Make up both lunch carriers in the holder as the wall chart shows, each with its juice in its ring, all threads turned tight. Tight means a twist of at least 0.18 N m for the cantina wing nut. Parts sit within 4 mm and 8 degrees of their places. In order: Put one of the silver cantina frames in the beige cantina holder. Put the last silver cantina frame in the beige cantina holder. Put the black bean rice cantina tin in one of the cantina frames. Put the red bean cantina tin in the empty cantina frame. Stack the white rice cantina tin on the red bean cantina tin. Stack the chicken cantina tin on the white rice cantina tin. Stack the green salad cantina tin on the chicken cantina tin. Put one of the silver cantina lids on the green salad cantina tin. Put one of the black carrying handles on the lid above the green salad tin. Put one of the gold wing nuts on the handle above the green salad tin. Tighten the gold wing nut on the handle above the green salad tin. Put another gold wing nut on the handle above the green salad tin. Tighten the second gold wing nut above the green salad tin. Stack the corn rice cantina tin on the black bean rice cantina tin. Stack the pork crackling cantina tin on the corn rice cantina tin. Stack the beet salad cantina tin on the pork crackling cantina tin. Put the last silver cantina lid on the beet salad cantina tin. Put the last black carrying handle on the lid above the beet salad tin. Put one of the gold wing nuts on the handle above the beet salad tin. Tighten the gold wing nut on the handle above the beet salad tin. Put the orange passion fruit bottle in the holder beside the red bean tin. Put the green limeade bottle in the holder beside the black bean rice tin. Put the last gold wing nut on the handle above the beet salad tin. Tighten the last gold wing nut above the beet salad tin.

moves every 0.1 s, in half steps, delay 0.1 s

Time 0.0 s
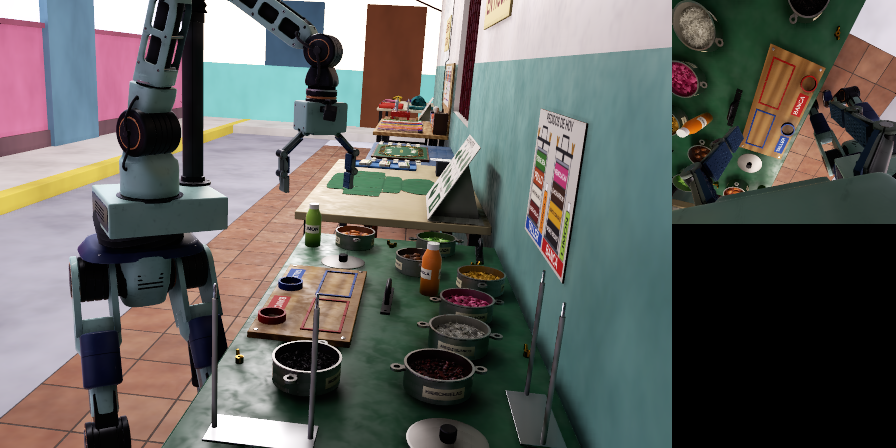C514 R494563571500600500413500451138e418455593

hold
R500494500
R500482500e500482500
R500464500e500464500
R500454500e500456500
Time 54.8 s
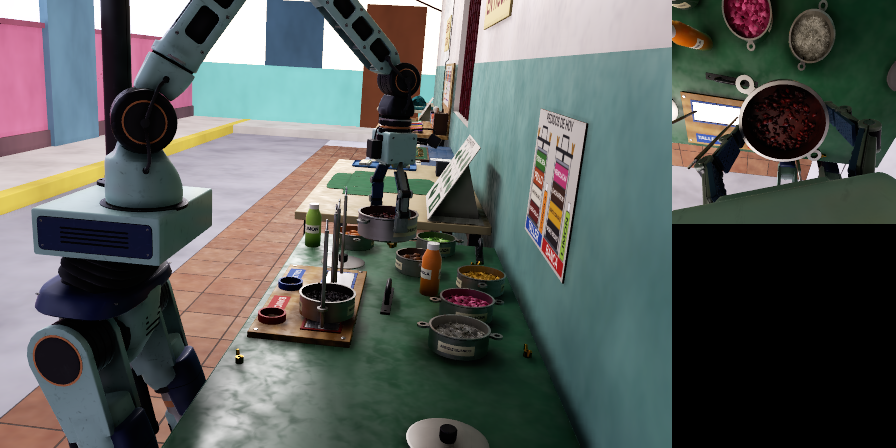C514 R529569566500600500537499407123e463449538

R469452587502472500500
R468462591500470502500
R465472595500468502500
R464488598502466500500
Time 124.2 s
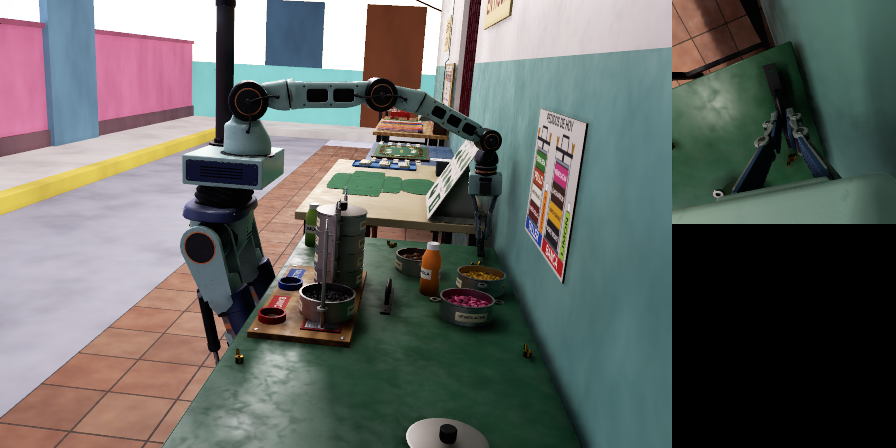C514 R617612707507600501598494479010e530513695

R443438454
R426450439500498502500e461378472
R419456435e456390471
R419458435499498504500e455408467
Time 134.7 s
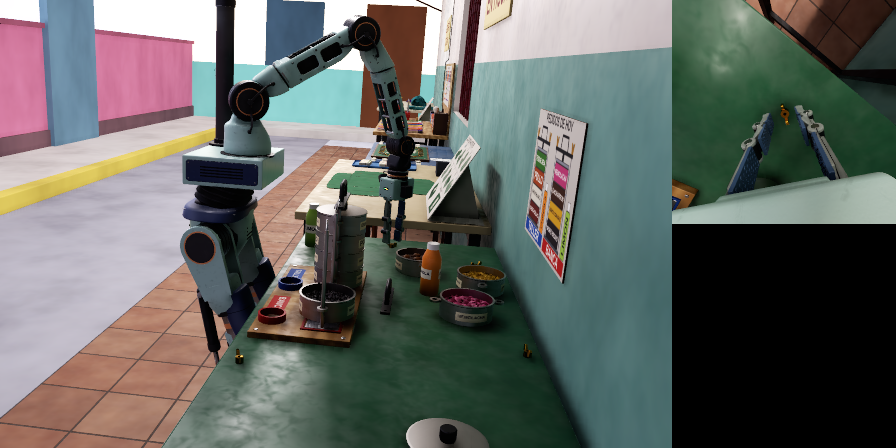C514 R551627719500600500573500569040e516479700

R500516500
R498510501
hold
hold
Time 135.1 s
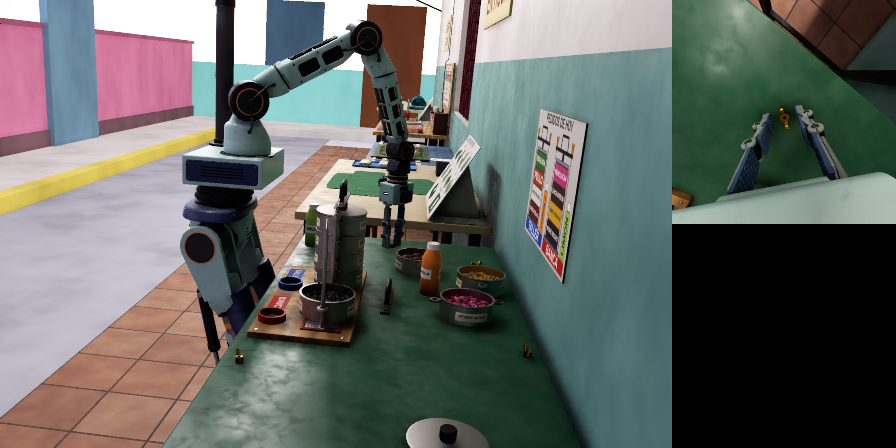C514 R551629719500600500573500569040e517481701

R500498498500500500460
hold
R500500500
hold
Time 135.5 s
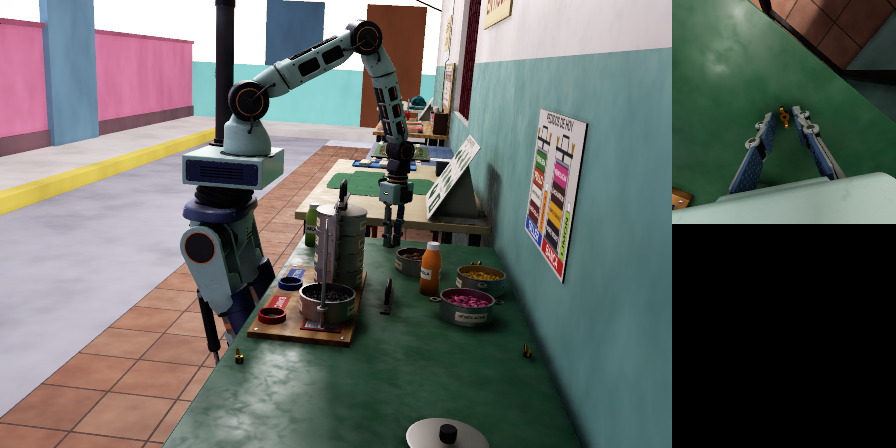C514 R552629719500600500573500569019e517481701

hold
hold
hold
hold
R500476500
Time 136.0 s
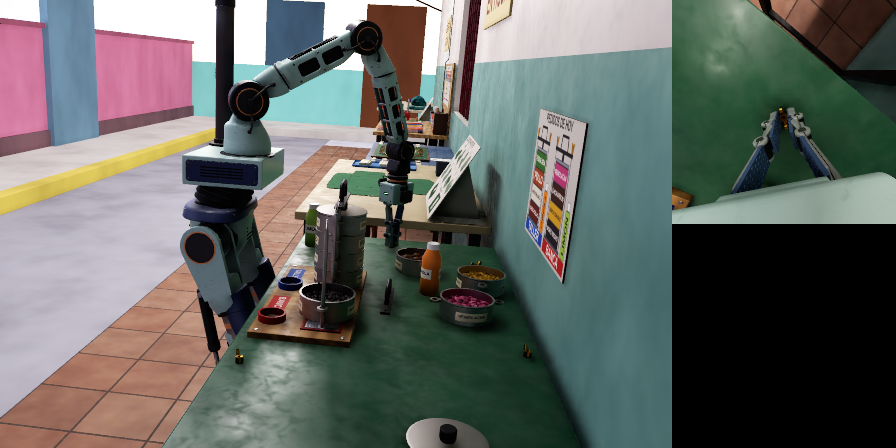C514 R552629719500600500573500569014e517481701

R500450498
R493430486500504500500
R486426472500510500500
R475428449500516500500
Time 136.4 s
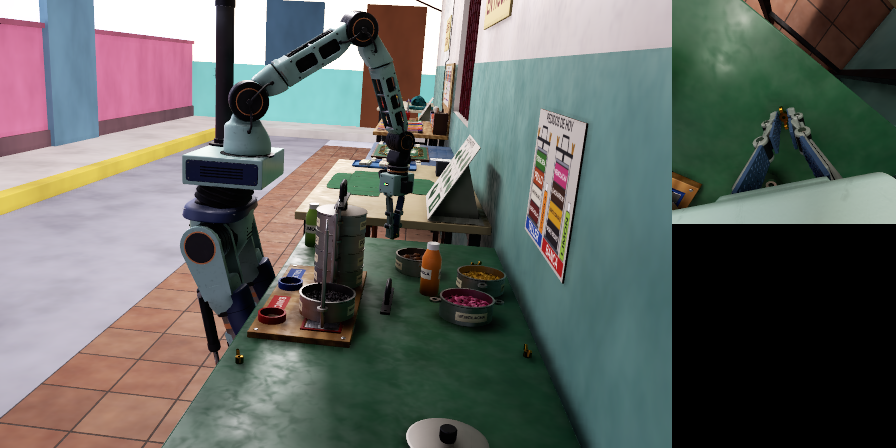C514 R551618717500600500574500567014e510470696

R467434432500520502500e450438461
R462438425500524502500
R463438423500524502500
R463438423500524502500
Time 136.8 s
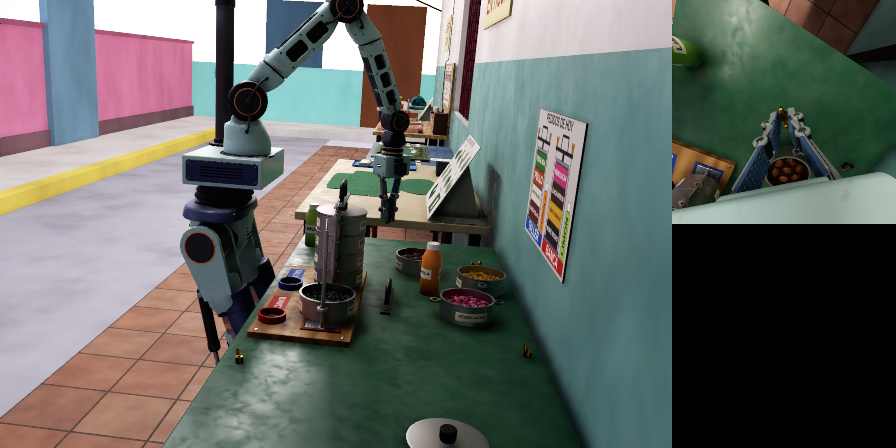C514 R543603702501600500584499554014e498456687

R463440423500524502500
R464440426500524502500
R463438423500524502500
R463438423500524502500
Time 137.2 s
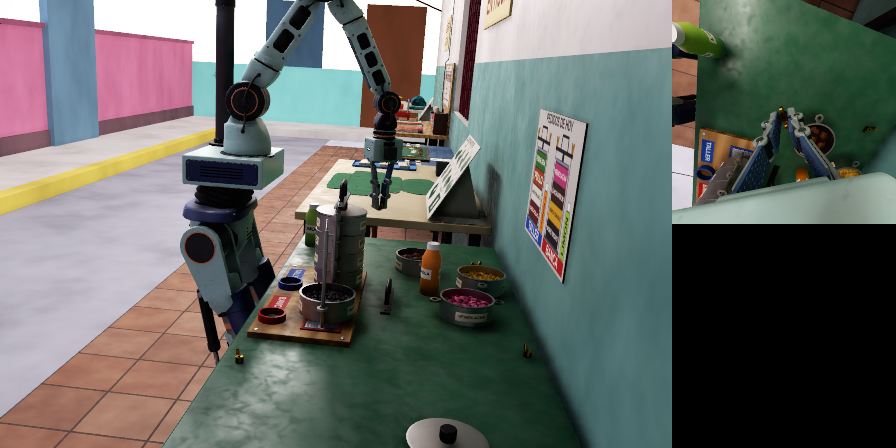C514 R535589686501600501592499538014e483446679

R463438423500524502500
R463438423498524501500
R463438423498524501500
R462440425500524502500
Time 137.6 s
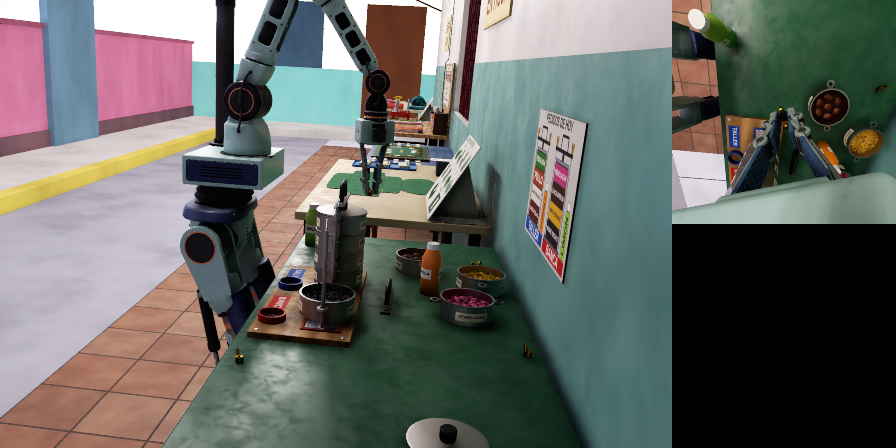C514 R527576669501600500598499521014e466440677

R465440424500524502500
R465440424500524502500
R465440424500524502500
R464442426498522501500
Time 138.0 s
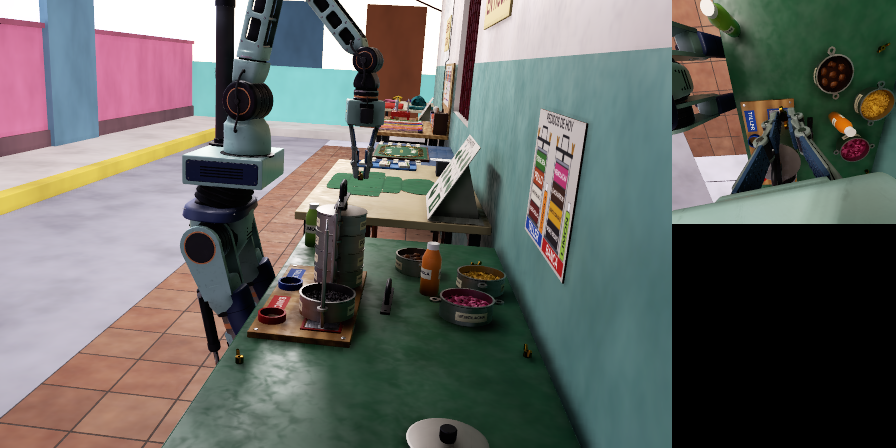C514 R518562652501600501600499503014e453437678

R469450433498520501500
R477480449500516502500
R486510466500510502500
R494524484498506501500
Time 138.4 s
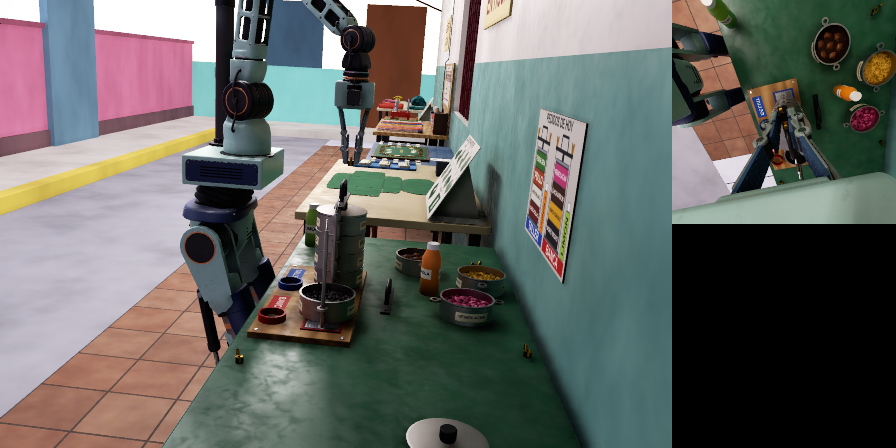C514 R512555639500600501599500489014e450437678

R497522495
R500512500
hold
hold
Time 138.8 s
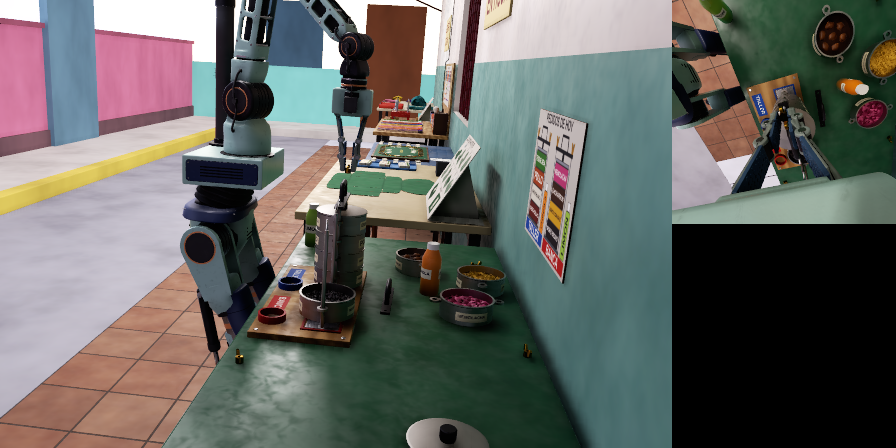C514 R511558638500600500599500487014e452437677

hold
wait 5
R499516498
R497532497
R497536497
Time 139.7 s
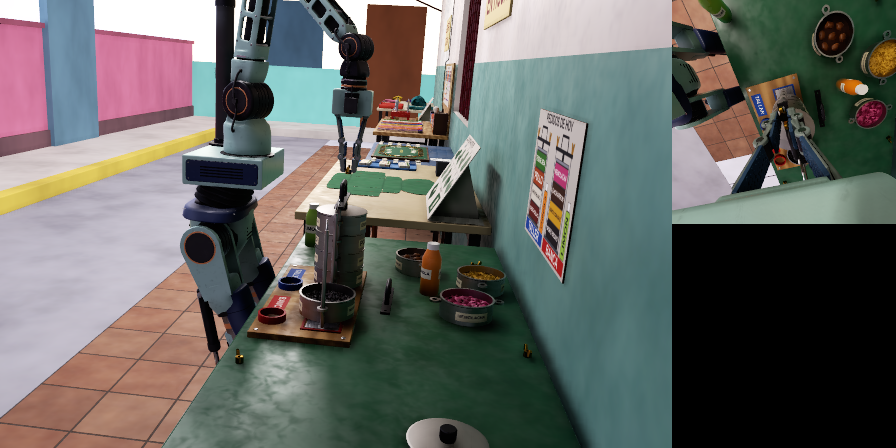C514 R511561638500600500599500487014e454438676

R497530497
R499522498
R500514498
R500512500
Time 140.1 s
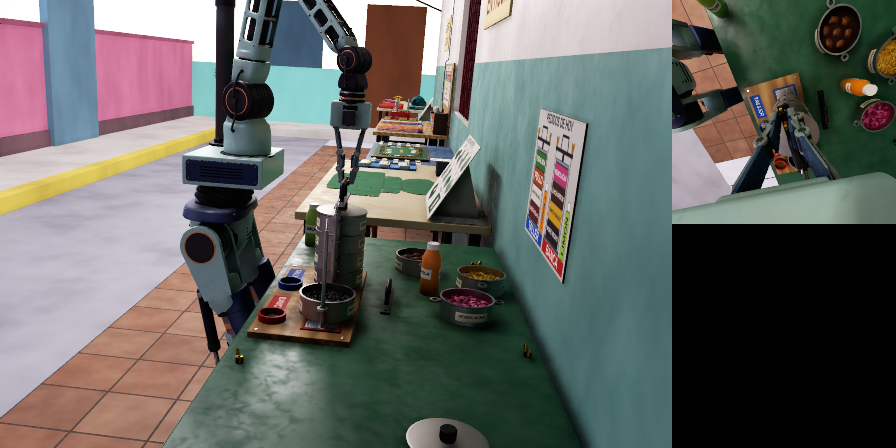C514 R511567637500600500599500487014e457438674

R500512500
hold
hold
hold
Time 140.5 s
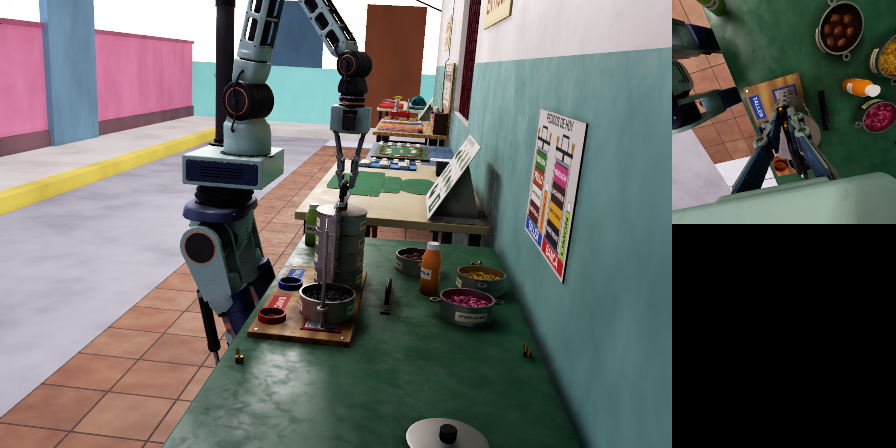C514 R511569637500600500599500487014e458438673

R500504500
R500510500
R500512500
R500510500
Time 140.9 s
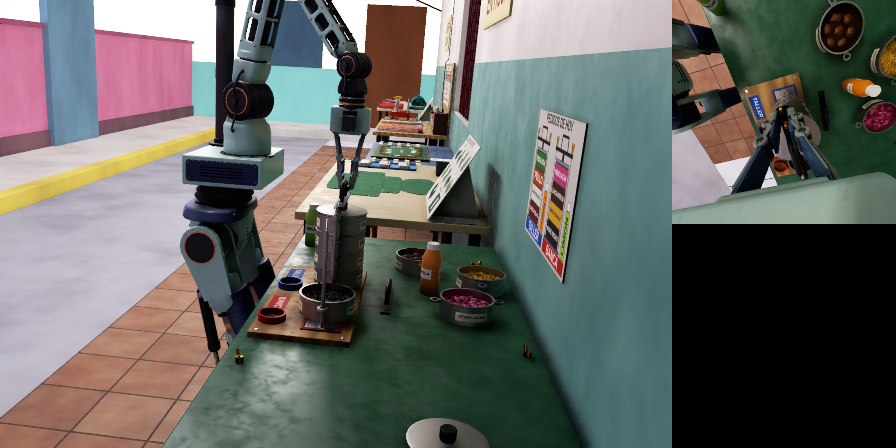C514 R511570637500600500599500487014e460439672

R500506500
R498506500500508500500
R498506500500548500500
R500506500500592500500
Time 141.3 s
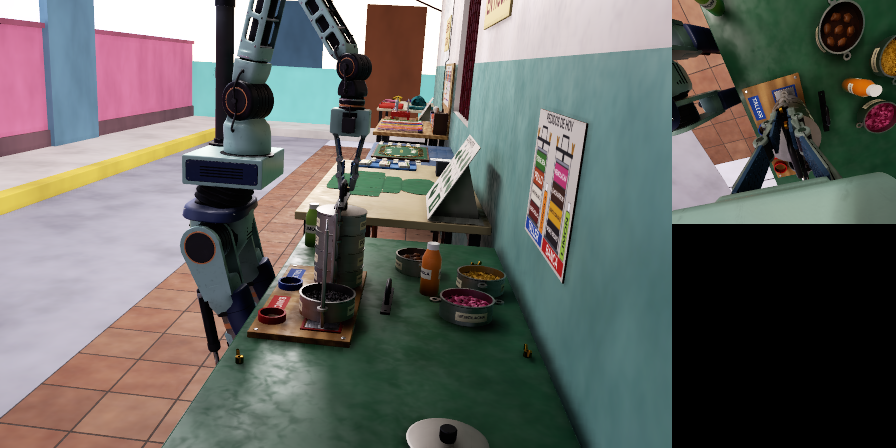C514 R511570637500600500596500473014e460439672

R500506500500614500500
R500506500500616502500
R500506500500616502500
R500506500500618500500
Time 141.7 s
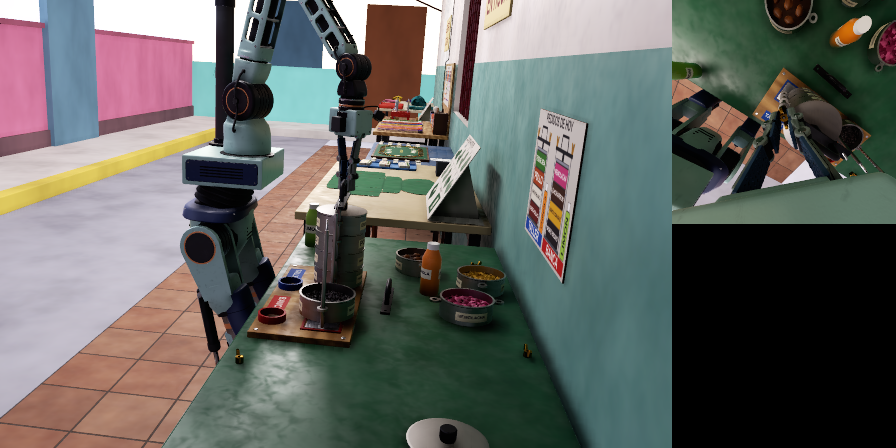C514 R511570637500600500552500415014e460439673

R500506500500618500500
R500506500500618500500
R500506500500616502500
R500506500500618502500
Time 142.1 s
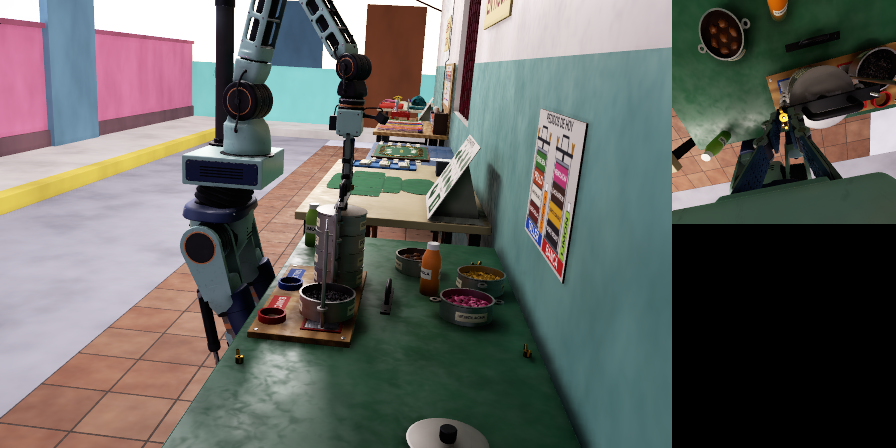C514 R511570637500600500468500405014e461439674

R500506500500618500500
R499506498500618500500
R499506498500618502500
R499506498500618502500
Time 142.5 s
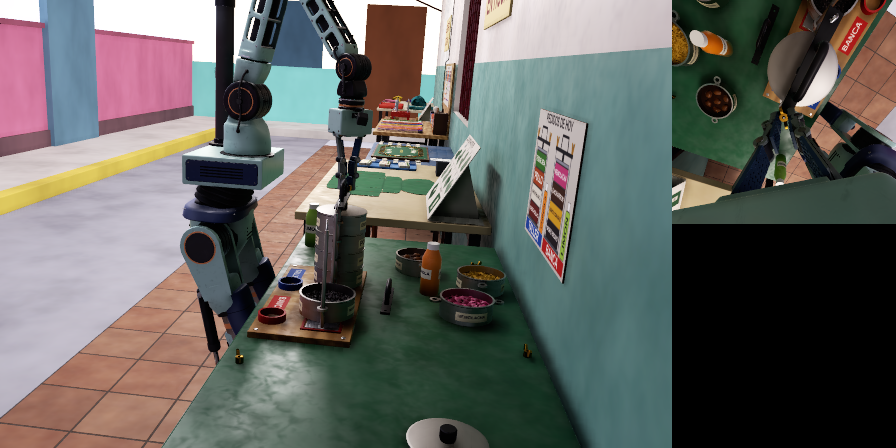C514 R511570637500600501407500464014e462439675

R499506498498616501500
R499506498498618501500
R499506498500618500500
R499506498500618500500
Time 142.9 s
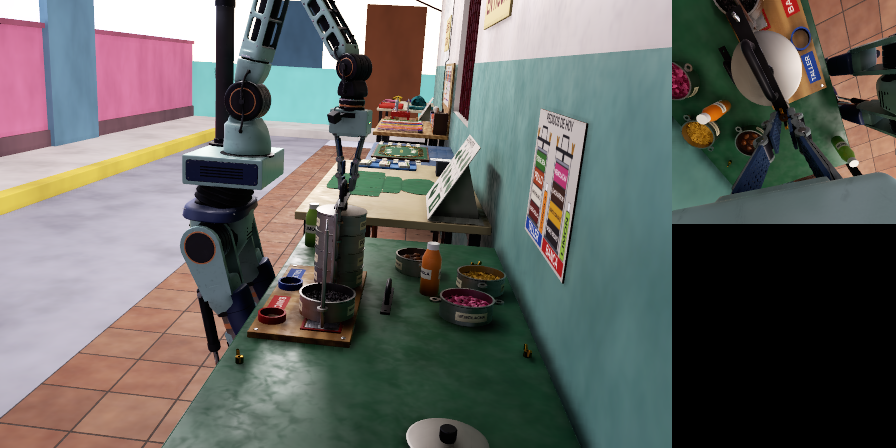C514 R511570637500600500412500548014e463439677

R499506498500618502500
R499506498500618502500
R499506498498616501500
R498506500498616501500
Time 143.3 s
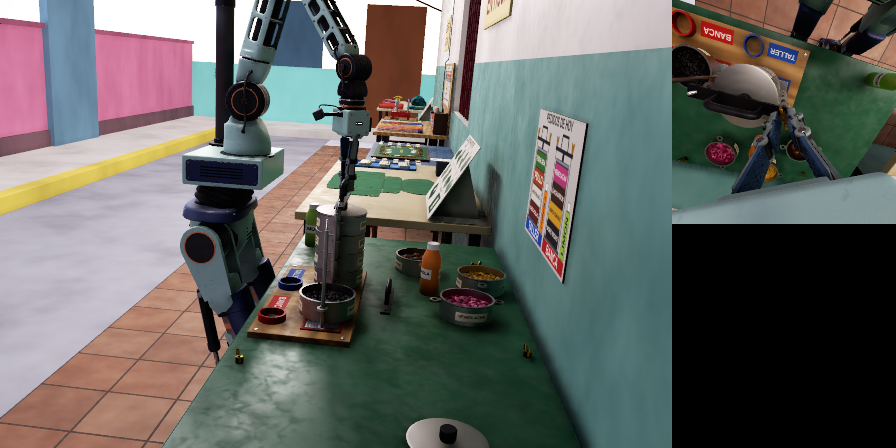C514 R511570637500600501480499598014e464439678

R498504500500618502500
R498504500500610502500e515504516
R498504500500568502500
R498504500500526500500
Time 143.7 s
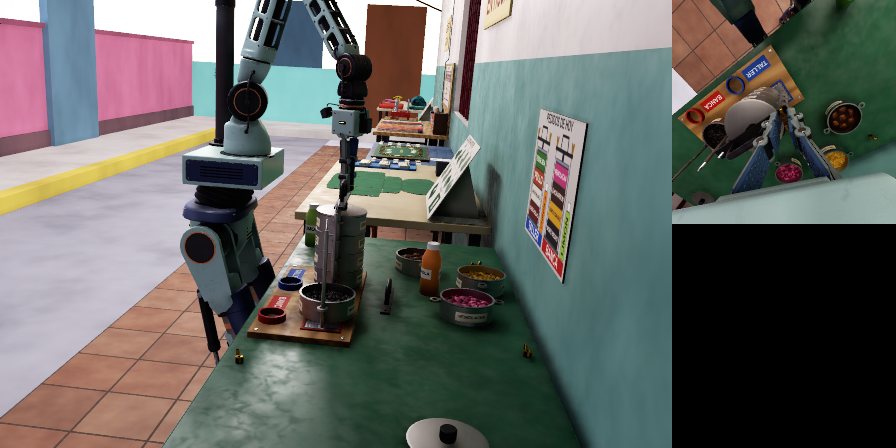C514 R511571637500600500557499582014e465440681

hold
hold
R498504500500500502510
hold
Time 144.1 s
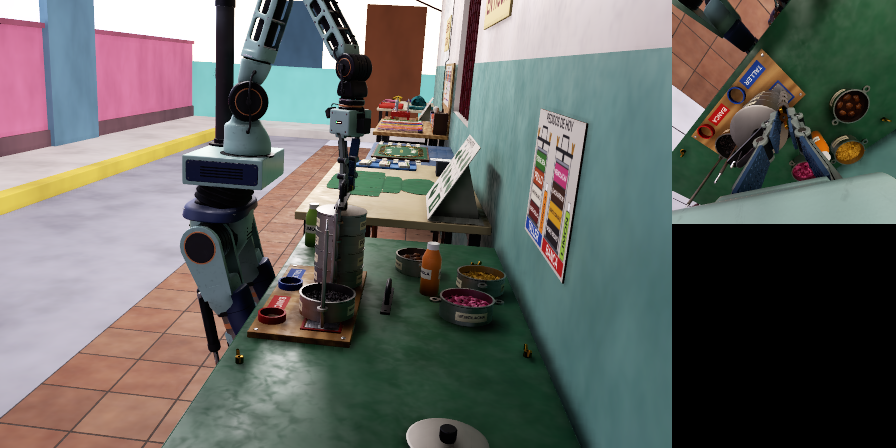C514 R511571637500600500561499579015e466440681

hold
hold
R500488500500474500500
R500468500500426498500
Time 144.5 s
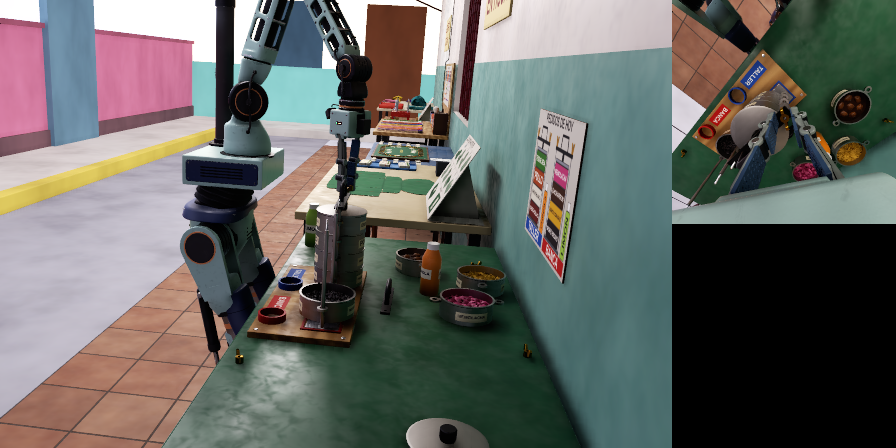C514 R511571637499600500559500581024e465440680

R500464500500392498500
R500480500500382500500
R502496500501382502500
R500502500502382500500
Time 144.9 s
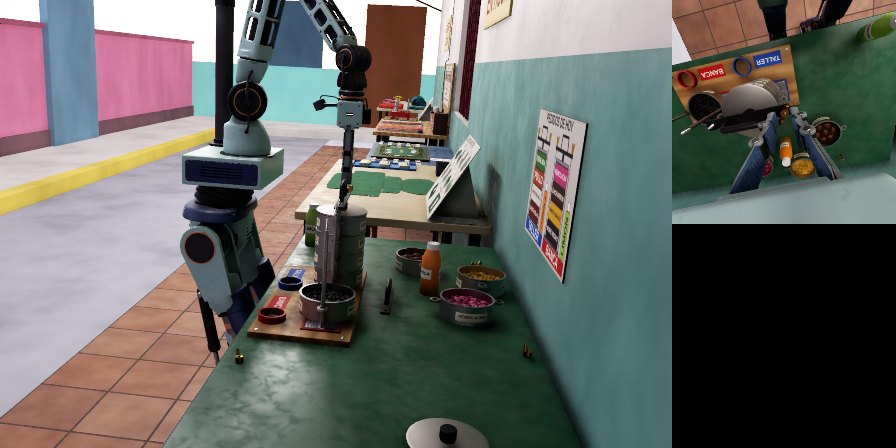C514 R511565637500600500484500599024e459438679

R500502500500382498500
R500500500500382498500
R500500500500380500500
R500500500500382500500
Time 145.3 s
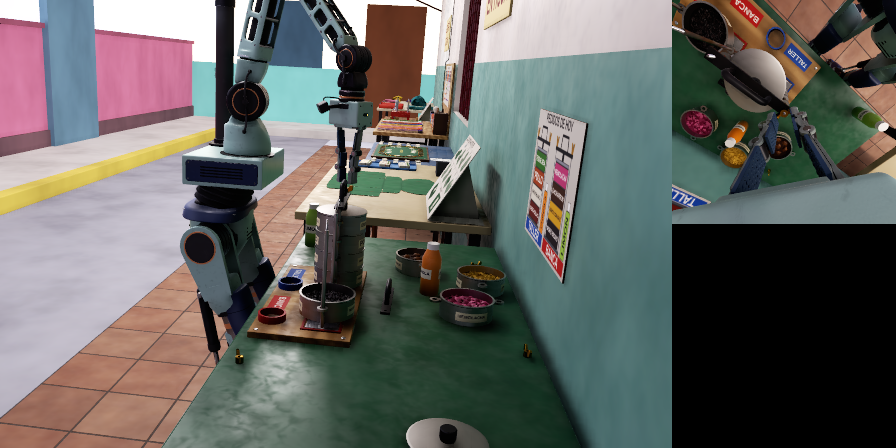C514 R511565637500600500413500550024e458438678

R500500500500382500500
R500500500502382500500
R500500500502380500500
R500500500500380500500
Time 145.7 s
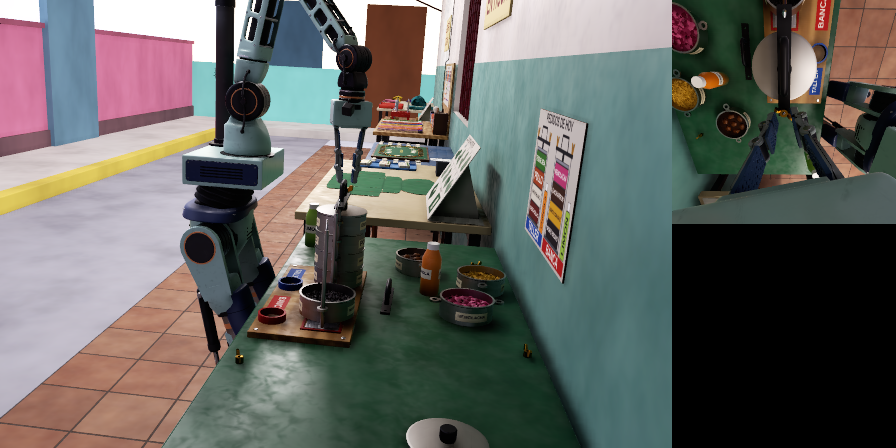C514 R511565637500600501407500463024e458438677

R500500500500380500500
R500500500500382500500
R500500500500382500500
R500500500500382500500
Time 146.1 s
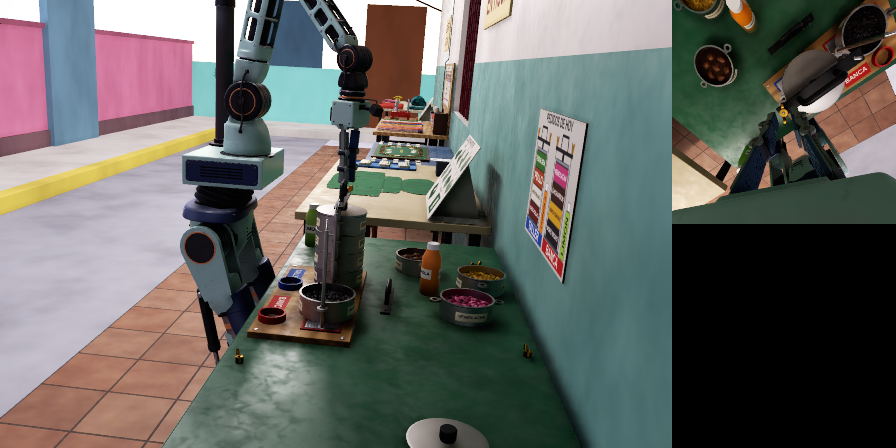C514 R511565637500600500471500404024e457438677

R500500500502382500500
R500500500502382500500
R500500500500380498500
R500500500500382498500
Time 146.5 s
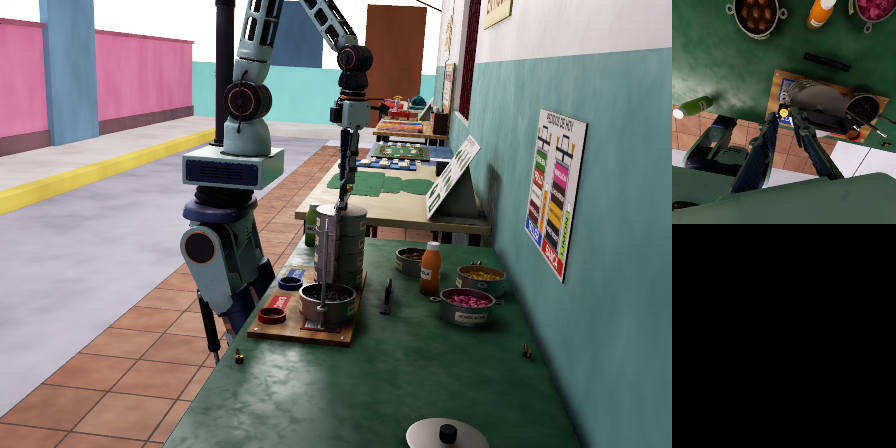C514 R511565637500600500566500425024e457438676

R500500500500382500500
R500500500500382500500
R500500500500380500500
R500500500500382500500
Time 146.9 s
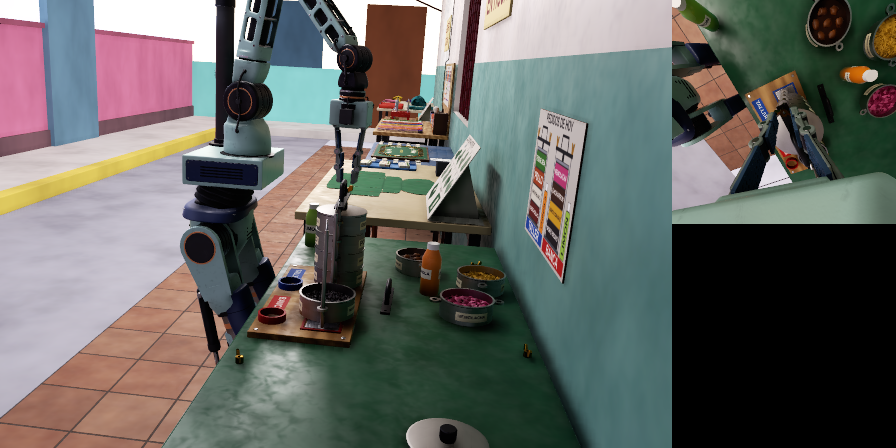C514 R511565637500600500600500493024e457438676

R500500500500406500500
R500500500500450500500
R500500500500478500500
R500500500502490500500
